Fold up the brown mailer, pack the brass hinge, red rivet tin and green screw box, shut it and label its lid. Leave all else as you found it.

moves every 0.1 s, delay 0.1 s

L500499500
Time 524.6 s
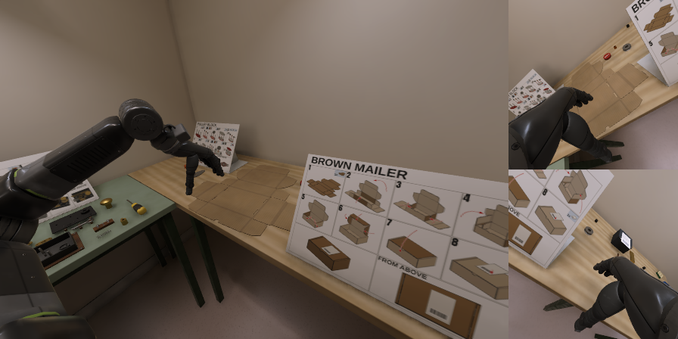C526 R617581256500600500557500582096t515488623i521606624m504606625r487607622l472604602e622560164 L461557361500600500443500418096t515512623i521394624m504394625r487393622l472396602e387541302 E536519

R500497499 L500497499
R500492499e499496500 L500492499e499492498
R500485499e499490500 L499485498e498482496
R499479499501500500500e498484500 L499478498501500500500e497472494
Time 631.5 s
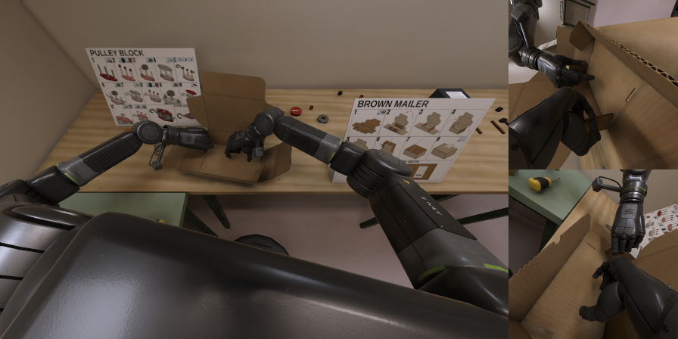C560 R487637347500600499401500517042t515508625i515586626m506543573r490540565l479539559e573585300 L453637362512578561402501518000t517464606i519450607m506455564r490458557l478459552e380585278 E514559

R516445492500507500500 L500503497504499500500
R532457487500513500500 L503503499502494500500
R547469482500520500500 L506503499501489501500
R558481478499525500500 L508503499501487502500
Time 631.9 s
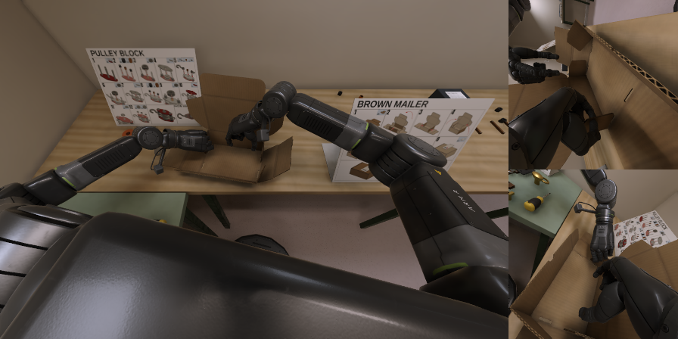C560 R493616345500600500404500527044t515506625i515588625m506543574r490540566l479539560e584575301 L453637362511575565401500516000t517464606i519450608m506455563r490457556l479458551e380585276 E514559

R561488477500527500500 L509502500500486501500
R560494475500529501500e554497463 L508502501500486501500
R558498474501530502500 L507502501500486501500
R555502473502531502500 L507503501500486502500
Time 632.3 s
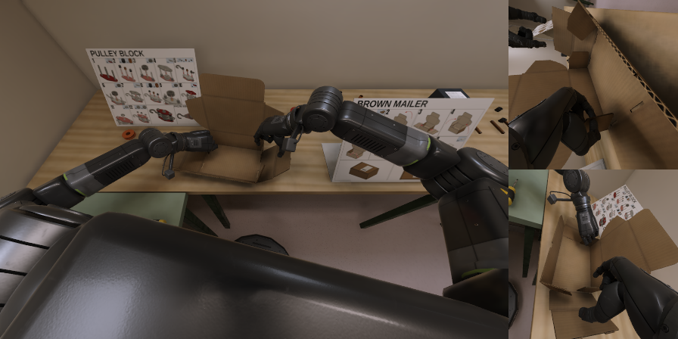C560 R516610336499600501420499560044t515506625i515588625m506543574r490540566l479539560e607574289 L455637362498575566400499498000t517464607i519450608m506455563r490457556l479458551e381590275 E514559

R553504473503531502500 L507502501500486501500
R551505473503530502500 L504502501500490501500
R547506475503528502500 L502502500
R530504484502519501500
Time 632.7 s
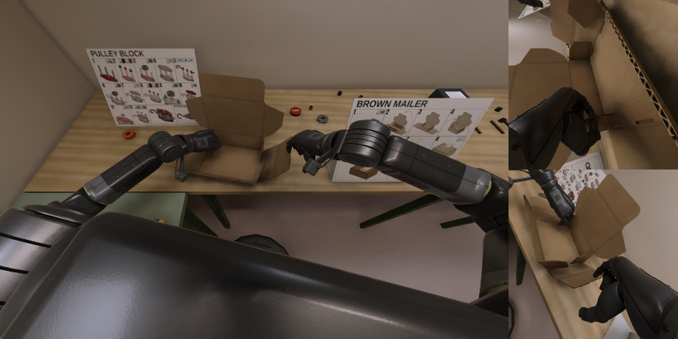C560 R538611326497600506452493587044t515506625i515588625m506543574r490540566l479539560e623576270 L457637363486574565402498481000t517464607i519450608m506455563r490457556l479458551e388600272 E514559

hold
R500500500
hold
hold
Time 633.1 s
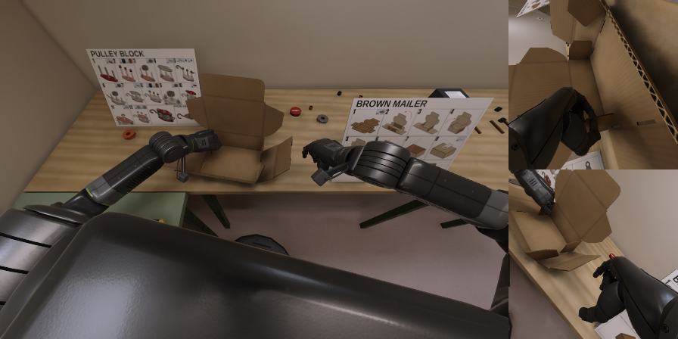C560 R545612322497600508467491594044t515506625i515588625m506543574r490540566l479539560e627577263 L458637363485574565402498480000t517464607i519450608m506455563r490457556l479458551e388601272 E514559

Lt505476482
hold
R501500499
hold
hold
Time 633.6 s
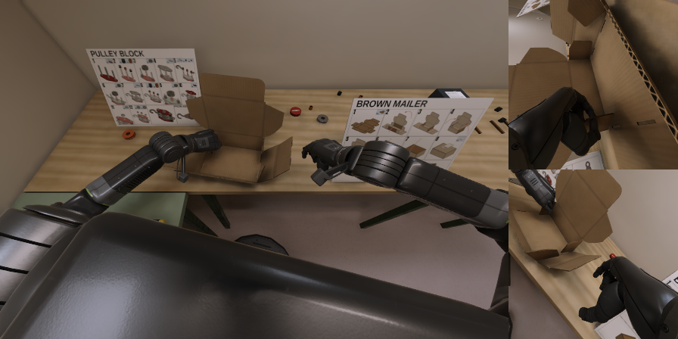C560 R545612321497600508467491594044t515506625i515588625m506543574r490540566l479539560e627577263 L458637363485574565402498480000t517464607i519450608m506455563r490457556l479458551e388601272 E514559

hold
hold
Re496514497
Re492525494
R500500500e488531493
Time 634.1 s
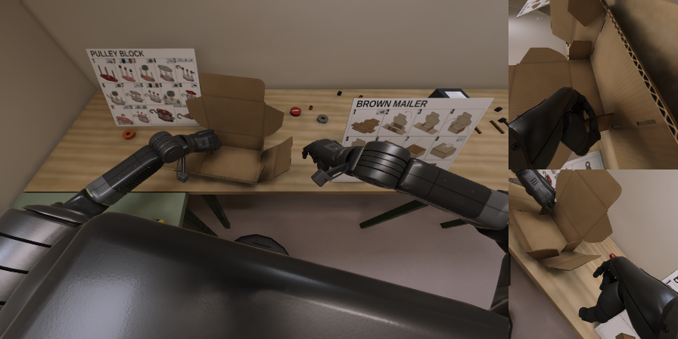C560 R545612321497600508467491594044t515506625i515588625m506543574r490540566l479539560e626578262 L458637363485574565402498480000t517464607i519450608m506455563r490457556l479458551e388601272 E514559

Re487530493
Re486530493
Re484529493
Re488521495
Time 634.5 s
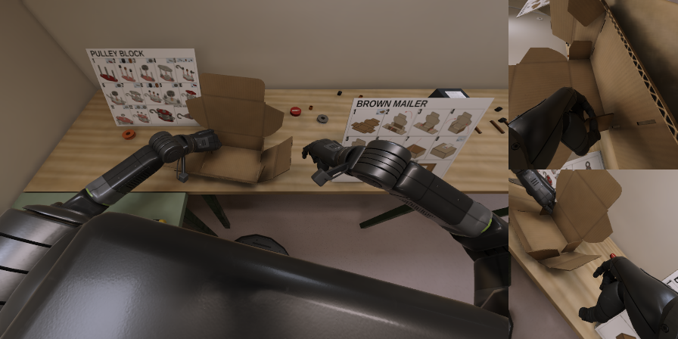C560 R545612321497600508467491594044t515506625i515588625m506543574r490540566l479539560e620593259 L458637363485574565402498480000t517464607i519450608m506455563r490457556l479458551e388601272 E514559

hold
hold
hold
R501510505493503509500
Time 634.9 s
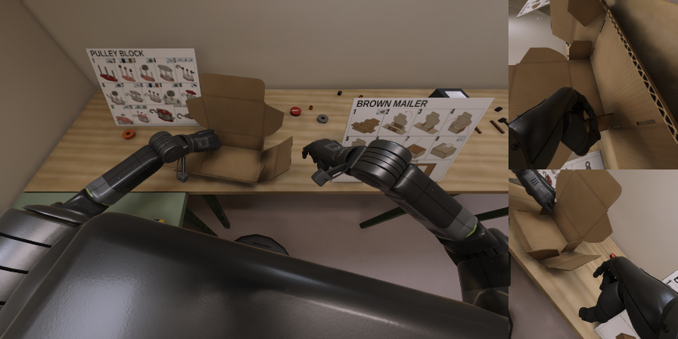C560 R545612321497600508467491594044t515506625i515588625m506543574r490540566l479539560e619595258 L458637363485574565402498480000t517464607i519450608m506455563r490457556l479458551e388601272 E514559

R501520510488505517500
R496526512488505518500
R486522509492504513500
R471504505499507507500
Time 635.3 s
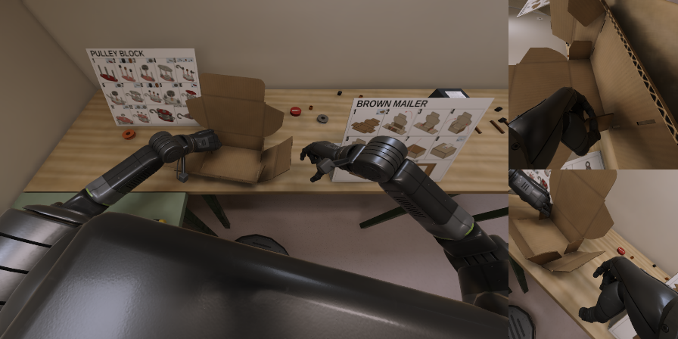C560 R544619324481598497473498596044t515506625i515588625m506543574r490540566l479539560e618598255 L458637363485574565402498480000t517464607i519450608m506455563r490457556l479458551e388601272 E514559

R459487501504511503500
R455487496510515501500
R457500492512518501500
R459512488513522500500e453534499
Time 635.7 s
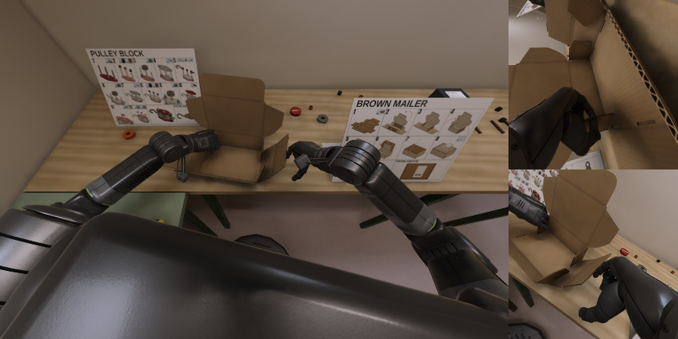C560 R529618325474596503486493599044t515506625i515588625m506543574r490540566l479539560e607606261 L458637362485574565402498480000t517463607i519450608m506455563r490457556l479458551e388601272 E514559

R458517486513527499500e441536497
R458519485514530498500e432535494 L499503500
R464518488517531495500e431529491 L499505499
R470517491520532491500i501499500e434520492 L498507498
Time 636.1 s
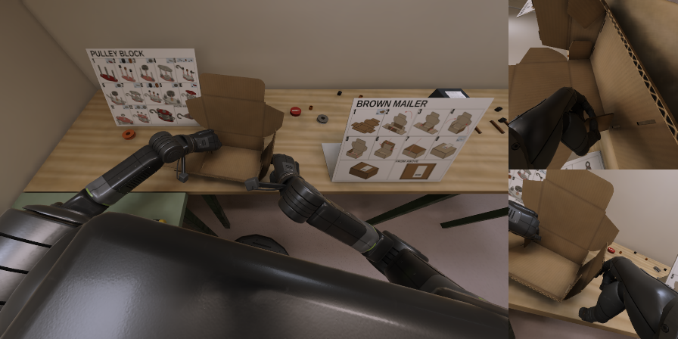C560 R513623321480594528521476595044t515506625i515588625m506543574r490540566l479539560e585620259 L458637362485574565402498480000t517463607i519450608m506455563r490457556l479458551e388601272 E514559

R479511499520526490500e446512494 L499510497
R488503511517516491500e464506496 L499512497
R498496522514505492500e485503496 L499511497
R502491528513495492500e504498503
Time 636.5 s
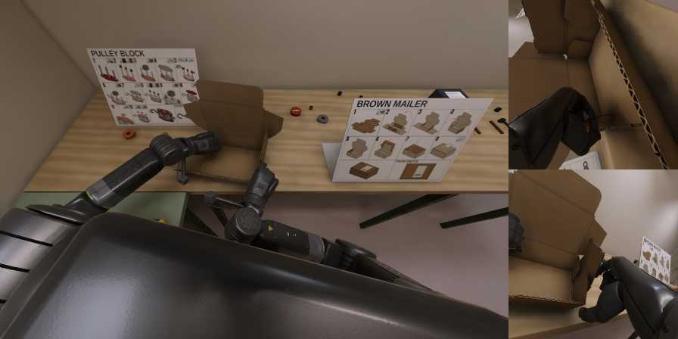C560 R505627323506582557546447571045t515506625i515587625m506543574r490540566l479539560e563626257 L458639361485574566402498480000t517463607i519450608m506455563r490457556l479458551e389602271 E514559

R502492524511487493500
R500495514510481495500
R497498506506479497500
R497500504501480500500
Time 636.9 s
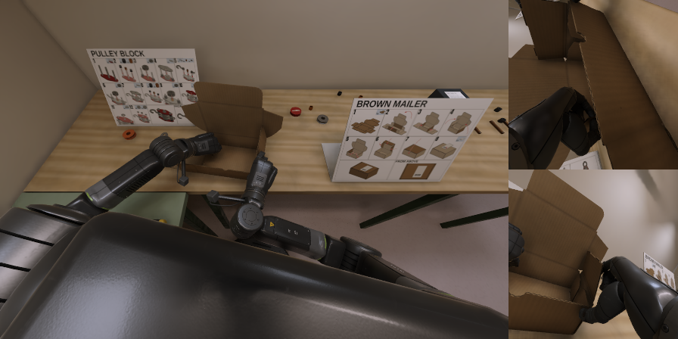C560 R505624330503573568532435569045t514505624i515587625m506543574r490540566l479539560e570624259 L457639361485574566402498480000t517463606i519450608m506455563r490457556l479458551e388602270 E514559

R497502504496484501500t502502500i501501500 L500506500
R498503504495488500500e520491508 L500504501
R498503504495491499500 L500501502
R499503504495493499500 L500499504
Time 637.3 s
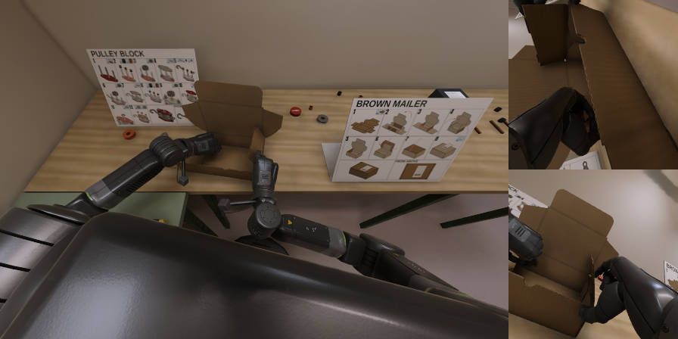C560 R503624331488574566515435575045t515506624i515588625m506543574r490540566l479539560e581621261 L457639361485574566402498480000t517463607i519450608m506455563r490457556l479458551e388601271 E514559

R499505504494493499500 L501498504
R499507504493492498500 L501499502
R499508504493489497500t499500500
R499509503494486497500i501497500
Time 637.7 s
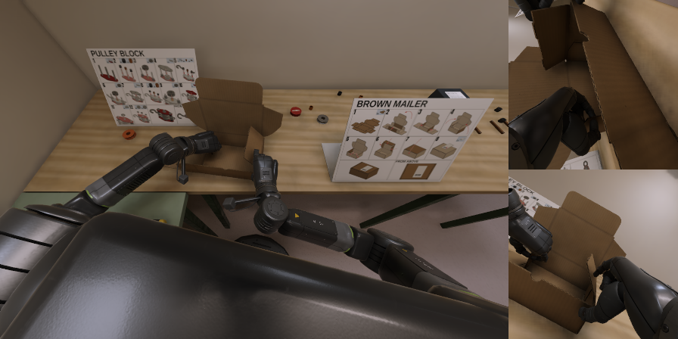C560 R502626332483579558504441581045t516506624i515590625m506543574r490540566l479539560e586618264 L457638362485574565402498480000t518463607i519450608m506455563r490457556l479458551e388601272 E514559

R500510502495485496500
R499510502495486496500
R498510502494488496500i501496501e513485513 L501501500
R497510502493490495500 L500503499
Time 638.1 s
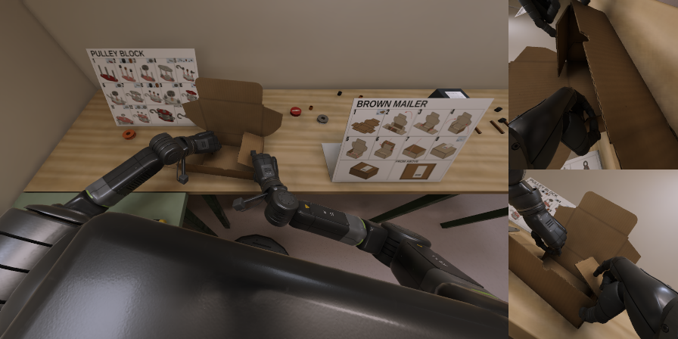C560 R501630332477583550487446583046t515506624i515590625m506543574r490540566l479539560e591614266 L457638362485574565402498480000t518463607i519450608m506455563r490457556l479458551e388601271 E514559

R498509502494494496500i501496501 L500505497
R499506501496497497500i501495501 L500507496
L500507497
hold
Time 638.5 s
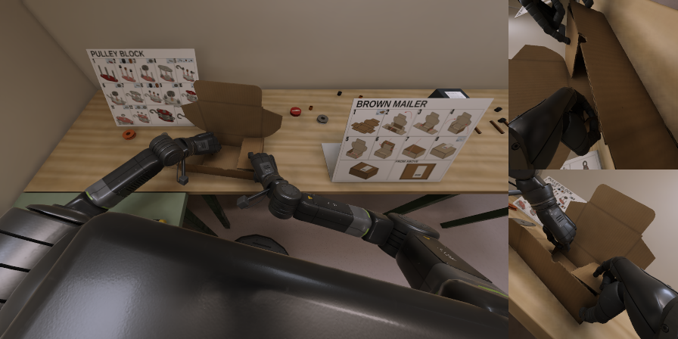C560 R500633332477587543477452585045t515506624i515589625m506543574r490540566l479539560e594610270 L457639361485574566402498480000t517463607i519450608m506455563r490457556l479458551e388601271 E514559

hold
R501498504502500502500i501495500
R503494507505503505500
R505489506507512507500t500501500i500498500
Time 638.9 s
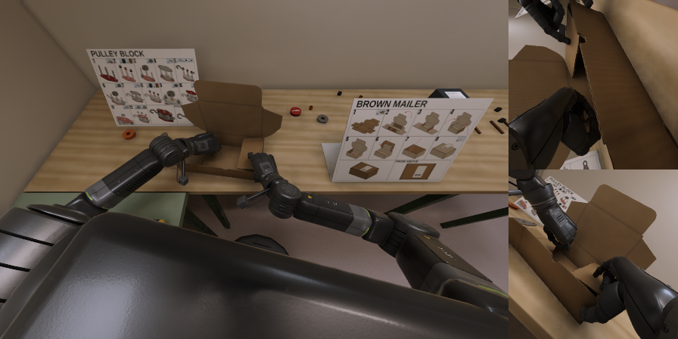C560 R500632333476587543476452584045t515506624i515587626m506543574r490540566l479539560e594610270 L457639361485574566402498480000t517463607i519450608m506455563r490457556l479458551e388601270 E514559

R506486502506521507500t500510500i499498500m500500499r500500499l500500499
R504488500504517505500i499498500m500500497r500500497l501500497e479516491
R503494500502508502500t500510500i500495500e491506498
Rm500500497r500500497l501501497
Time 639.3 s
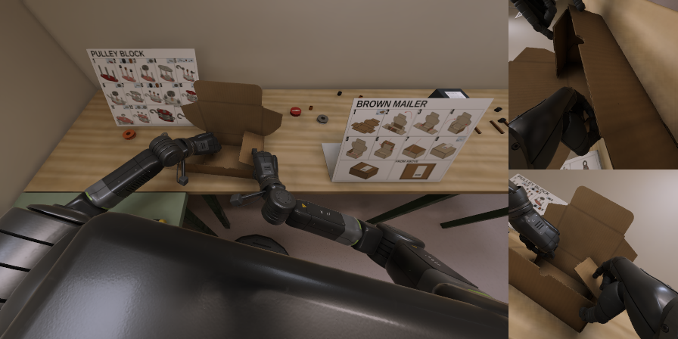C560 R502628334479581554498444583041t515508624i515585626m506543573r490540565l479539559e588616265 L457639361485574566402498480000t517463607i519450608m506455563r490457556l479458551e388601271 E514559

R502500502500500500500m500500497r500500497
R500503502499494499500i500499500r500501498
R499506502498488497500t500503500
R498509502496485496500t500502500i500501500m500500501r500500501l500500501
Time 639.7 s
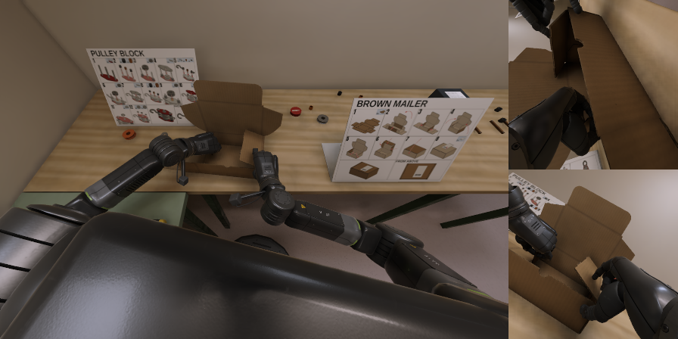C560 R502627334479581554497444583036t515511624i515582626m506543569r490540561l479540556e589616265 L457639361485574566402498480000t517463607i519450608m506455563r490457556l479458551e388601270 E514559

R498510503495486495500
R498511503494489495500t499500500m500500502r500500502
R498510503494492495500l500500501e505487514
R498508502t499500500i501499500m500500502l500500501
